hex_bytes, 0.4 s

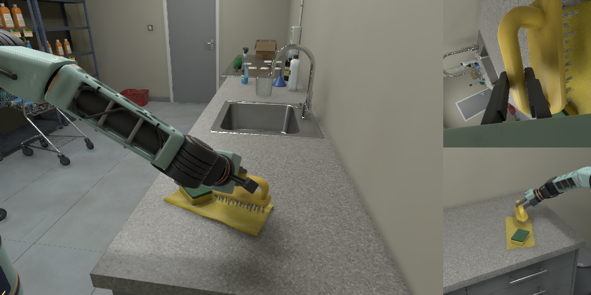R 58 363 587, 48 56 67, -25 82 -51, 21. Camera 464, 0 43 90, 100 0 0

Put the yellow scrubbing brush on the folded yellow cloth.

7D289B868800800800E29
